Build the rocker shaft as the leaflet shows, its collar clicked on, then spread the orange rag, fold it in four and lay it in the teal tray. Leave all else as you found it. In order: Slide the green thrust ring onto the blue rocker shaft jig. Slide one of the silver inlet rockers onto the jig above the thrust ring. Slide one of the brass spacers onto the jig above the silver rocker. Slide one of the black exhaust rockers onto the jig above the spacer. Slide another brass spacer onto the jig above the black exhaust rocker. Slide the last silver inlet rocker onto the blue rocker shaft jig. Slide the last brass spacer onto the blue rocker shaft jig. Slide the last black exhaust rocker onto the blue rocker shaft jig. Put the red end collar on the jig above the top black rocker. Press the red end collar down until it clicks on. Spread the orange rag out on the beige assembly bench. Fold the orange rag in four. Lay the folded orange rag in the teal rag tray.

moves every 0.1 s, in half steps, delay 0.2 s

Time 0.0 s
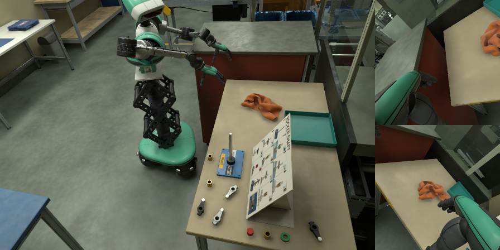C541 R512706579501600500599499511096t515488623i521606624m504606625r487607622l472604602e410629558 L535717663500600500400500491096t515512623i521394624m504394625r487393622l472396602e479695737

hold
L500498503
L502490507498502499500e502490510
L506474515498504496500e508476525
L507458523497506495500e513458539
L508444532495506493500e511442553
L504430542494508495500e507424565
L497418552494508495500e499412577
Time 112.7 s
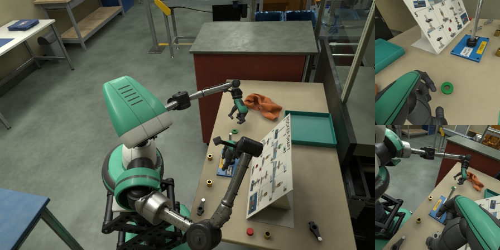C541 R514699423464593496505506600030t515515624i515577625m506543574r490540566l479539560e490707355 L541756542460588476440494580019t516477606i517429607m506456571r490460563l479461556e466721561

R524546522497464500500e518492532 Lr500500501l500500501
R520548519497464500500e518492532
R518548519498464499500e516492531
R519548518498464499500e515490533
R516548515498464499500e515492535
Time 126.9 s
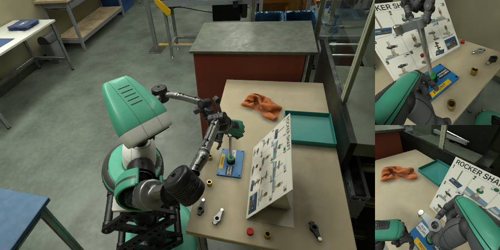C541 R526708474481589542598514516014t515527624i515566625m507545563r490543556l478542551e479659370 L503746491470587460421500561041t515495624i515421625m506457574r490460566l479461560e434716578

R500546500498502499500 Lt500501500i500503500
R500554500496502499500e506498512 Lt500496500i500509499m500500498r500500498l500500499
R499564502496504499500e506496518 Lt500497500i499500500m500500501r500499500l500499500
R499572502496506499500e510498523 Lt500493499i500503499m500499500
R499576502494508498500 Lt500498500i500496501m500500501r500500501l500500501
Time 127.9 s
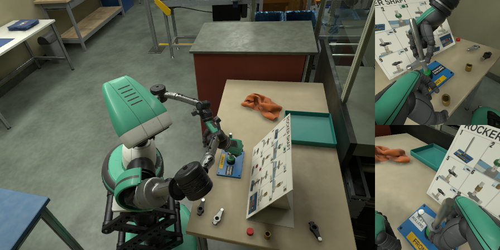C541 R526740474484591537599514507014t515526624i515566625m507545563r490543556l478542551e485663377 L500748490468587461422499563025t515481625i515425625m506457574r490460566l479461560e432716578

R499524502t500505499i501495499
Rt500499500i500501500
Rt500499500i499501500
Rt501499500i500502500
Rt501498500i500502500
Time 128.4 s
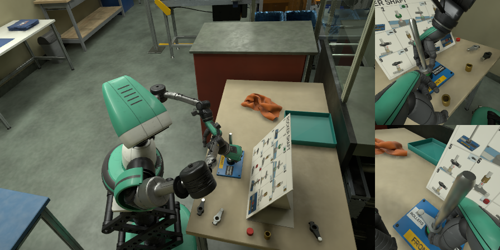C541 R526749474485592537599513506017t514524625i515568625m507545563r490543556l478542551e489666380 L500748490468587461422499563025t515481625i515425625m506457574r490460566l479461560e432716578

Rt500495500i500506500m500499502r500499501l500499501
Rt500493500i500507500m500499506r500499502
Rt500495500m500498507r500498506l500499504
Rm500499507r500499504
Ri500501500m500500505l501499506
Rr500498503
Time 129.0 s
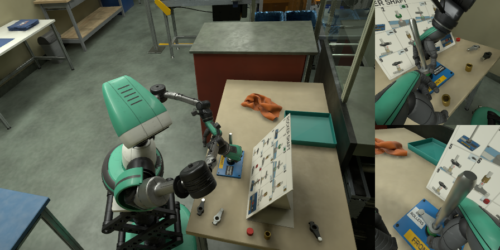C541 R526749475485592537599513506027t515517625i515575625m507543569r490541560l478540553e489666380 L500748490468587461422499563025t515481625i515425625m506457574r490460566l479461560e432716578

Rm500501502r500498504l501499504
hold
Rr500500502
Rr500501501
R501496498
R501478496r500501501
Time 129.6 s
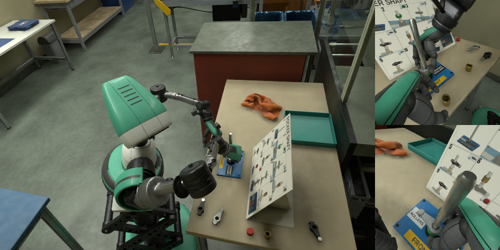C541 R526749474485592537599513506028t515517624i515576625m507544574r490539565l479539560e489666380 L500748490468587461422499563025t515481625i515425625m506457574r490460566l479461560e432716578

R500458487
R500444459
R501442432
R501452426500494500500e470520414
R499464435500486500500t500499500i500502500
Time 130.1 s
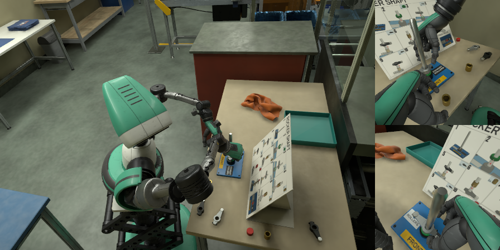C541 R526740469486592537599513505028t515517625i515576625m507544574r491540566l479539560e486664374 L500748491468587461422499563025t515481625i515425625m506457574r490460566l479461560e432716578

R495474452500476500500
R491472467502466501500
R487476474503462500500
R486476473503462500500
R484478472503462500500
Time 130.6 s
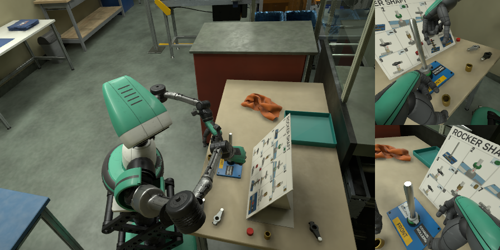C541 R525731455479592534596513525030t515516625i515578625m507544574r491540566l479539560e478671355 L500748491468587461422499563025t515481625i515425625m506457574r490460566l479461560e432716578

R483480473503460500500
R483484473503460500500
R481484472503462500500
R480486471503462500500e490522481
R477488471503460500500e491518485
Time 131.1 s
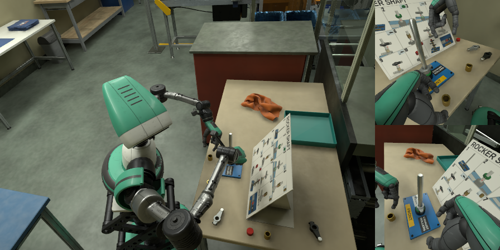C541 R520726448469591527582510556030t515516625i515578625m507544574r491540566l479539560e475680345 L500748490468587461422499563025t515481625i515425625m506457574r490460566l479461560e432716578

R477490471503460500500
R477492471503462503500
R477496471503462503500
R476498473504462501500
R476500473502462501500
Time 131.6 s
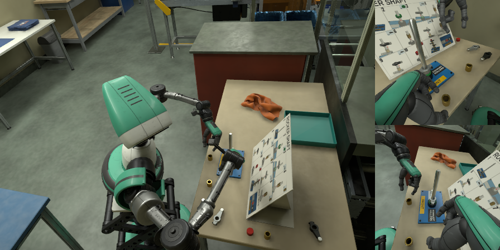C541 R514723439461591518558509581030t515516625i515578625m507544574r491540566l479539560e473685341 L500748490468587461422499563025t515481625i515425625m506457574r490460566l479461560e432716578

R476502473502460501500
R475506474503460503500
R475510474503462503500e503508500
R475510474503462503500e503502503
R476512475502462501500
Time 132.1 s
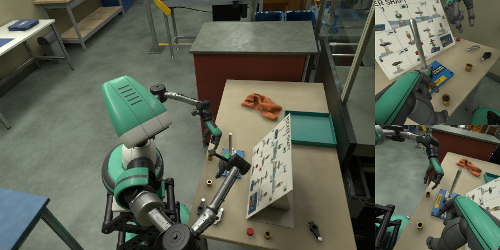C541 R507724432457590506525506596030t515516625i515578625m507544574r491540566l479539560e473690340 L500748490468587461422499563025t515481625i515425625m506457574r490460566l479461560e432716578

R478516477500462503500
R476518478502462504500
R476522478502462504500
R478524480500462503500
R480524481500462503500
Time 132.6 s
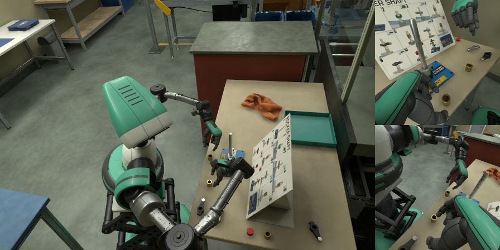C541 R501728425455589492491504599030t515516625i515578625m507544574r491540566l479539560e474692340 L500748491468587461422499563025t515481625i515425625m506457574r490460566l479461560e432716578

R478526482500462503500
R480528484500462503500e514502511
R481530485500462503500e517500517
R484530485502462504500
R484532485500462503500
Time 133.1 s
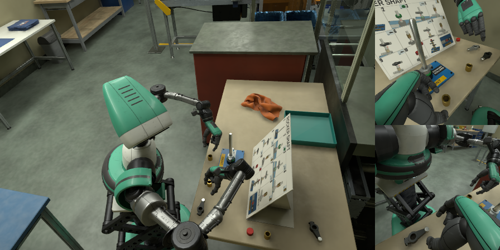C541 R496735419459588477457503590030t515516625i515578625m507544574r491540566l479539560e478694343 L500748490468587461422499563025t515481625i515425625m506457574r490460566l479461560e432716578

R483534486500462503500
R484532487500462503500
R486534489500462503500
R488534490500462503500e521506522
R489532491499464502500e521502525
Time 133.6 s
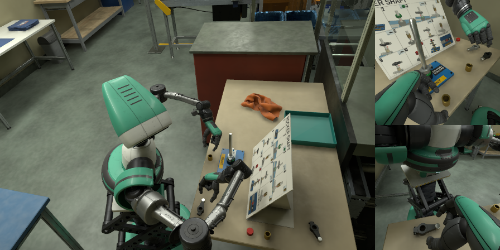C541 R492744415466587465429501570030t515516625i515578625m507544574r491540566l479539560e483697347 L500748490468587461422499563025t515481625i515425625m506457574r490460566l479461560e432715578

R489528491499468502500
R493518497499480502500
hold
hold
hold
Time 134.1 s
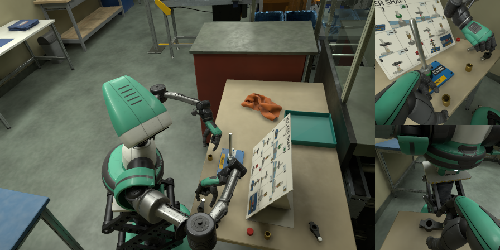C541 R490751413475587457413500549030t515516625i515578625m507544574r491540566l479539560e487698352 L500748491468587461422499563025t515481625i515425625m506457574r490460566l479461560e432716578

L499510482498500499500
L496520466
L496532466
L499540479t500496500i500502500
L499540492t500491500i500507500
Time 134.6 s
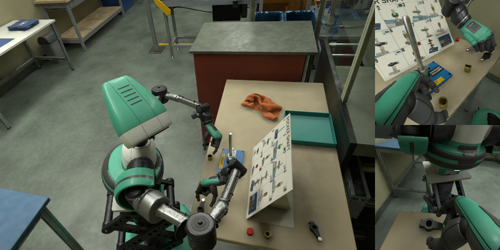C541 R490751413475587457413500550030t515516625i515578625m507544574r491540566l479539560e487698352 L500751486469586461422500563025t515481625i515425625m506457574r490460566l479461560e434717578

L498532499t500487500i500511501
L499520502i500511501
Lt500495500i500505500
L500500500501502498500t499498499i500505498
Lt500492497i501510496m500500498r500500498l500500498
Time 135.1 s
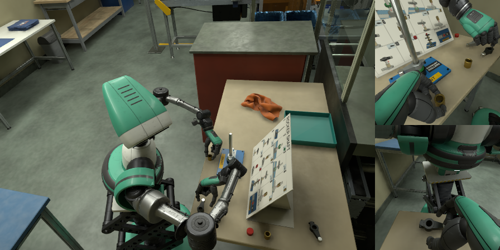C541 R490751413475587457413500550030t515516625i515578625m507544574r491540566l479539560e487698352 L500759484469586461422500563010t516470625i515434627m506457574r490460566l479461560e435720577

L500500500500500500500t500487496i502514496m500500497r500500497l501500497
Lt501485495i502514496m500500497r500500497
Lm500500497r500500497l501499497
L500496500m500500497r500500497
L503474500500498500500t501486496i502514496m500500497r500500497l500500498e503488503
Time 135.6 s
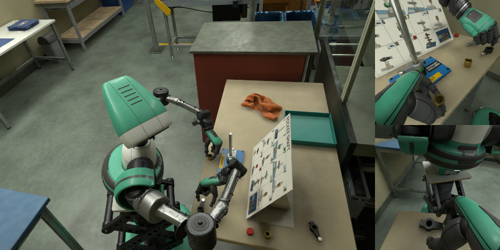C541 R490751413475587457413500550030t515516625i515578625m507544574r491540566l479539560e487698352 L500759484469587461422500563009t515470624i515436625m506456571r490460563l479461557e435720577

L508448499500496500500m500500497r500500497l500500498e509480502
L527424499500484500500e517484498
L544412497500474500500m500500497r500499497l500499498
R498500499 L551406498500468500500
L551402498498468499500m500500497l500499498
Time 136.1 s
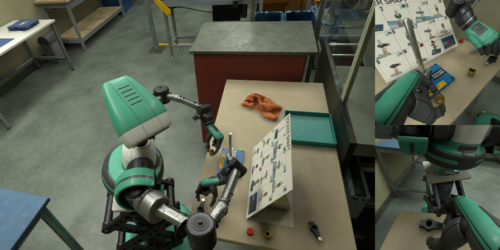C541 R490751413475587457413500550030t515516625i515578625m507544574r491540566l479539560e487698352 L504747484472587459418500557009t515470624i515436625m507456567r490460559l479460553e437718577

L548400498498466499500m500499498r499499499
L547400497500466500500
L548402495500466500500
L551402498500466500500t502486496m500500499r500499499e556464476
L555406496500466500500
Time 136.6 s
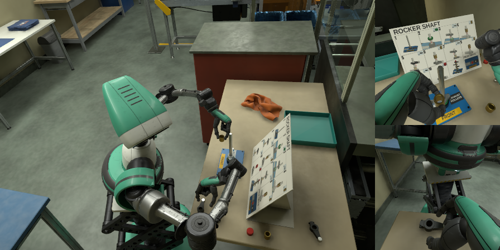C541 R490751413475587457413500550030t515516625i515578625m507544574r491540566l479539560e487698352 L517722483485587452404500530009t515470624i515436625m507455563r490458557l478459551e448714574

L558412495500468500500
L558438495500474500500
L552464496498478499500
L531486497
L510496500501496498500
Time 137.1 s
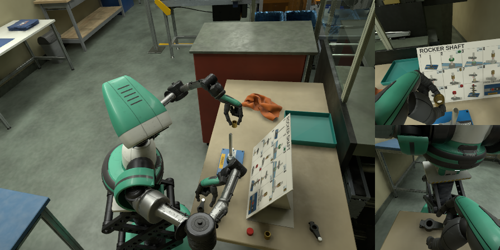C541 R490751413475587457413500550030t515516625i515578625m507544574r491540566l479539560e487698352 L533701482498587450400500502009t515470624i515436625m507455563r490458556l478459551e463705565

hold
hold
R485508493 L480500486t502484495i503517494r500499500
R470518489 L463502473t502481494i503519493l500499500
R470528489 L454508465i503520493
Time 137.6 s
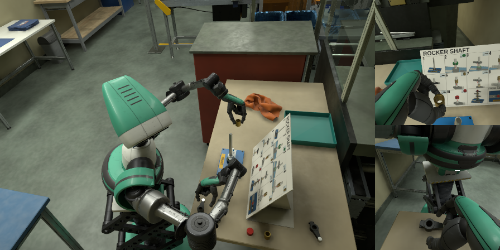C541 R489751413475587457413500550030t515516625i515578625m507544574r491540566l479539560e487698352 L535700482501587450400500499009t515470624i515436625m507455563r490458556l478459551e465704563

R481536492t500503500i500497500 L457514468t503480494
R491538495t500509500i500492500 L471524479
R496532499t500512500i500488500 L486528491
R499518502t500512500i500488500 L495526496
R500504500t500502500i500498500 L498524499
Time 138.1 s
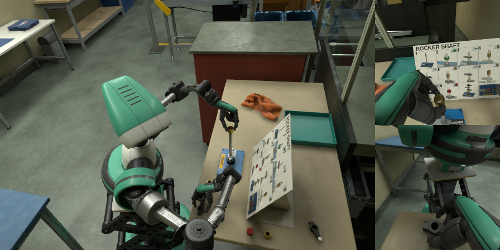C541 R484759411475587457413500550022t515522625i515572625m507544574r491540566l479539560e485702349 L526704475501587450400501499009t515470624i515436625m507455563r490457556l478458551e464705564

Rt500506498i502493498m500500499r500500499l500500499 L500532500
Rt500514495i502486495m500500497r500500497l500500497 L500544500e486512511
Rt500512496i501488496l501500497e500494500 L500560500
Rt500507498i501494498m500500497r500500497 L499572502
Rm500500497r499500497l501501497 L499576502
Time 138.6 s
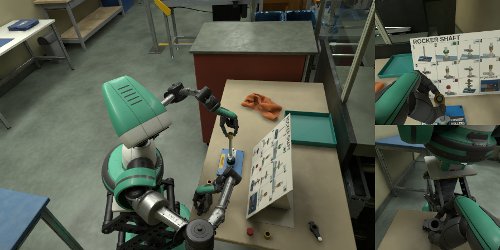C541 R484761411475587457413500550014t515527624i515567625m507544572r491540564l479539558e485703349 L526714474501587450400500499009t516470624i515436625m507455563r490457556l478458551e462708566

Ri501494499m500500497 L500578500
Rm500500497r500500497l500500498 L500578500
R500496500t501506499m500500497r500501497l500500498 L500576500t501485495i502515495
R497478503t501507499i501492499m500500497l500500498 L499564502t500495499i501505499
R494458511500504500500 L497546500t500501500i500499500
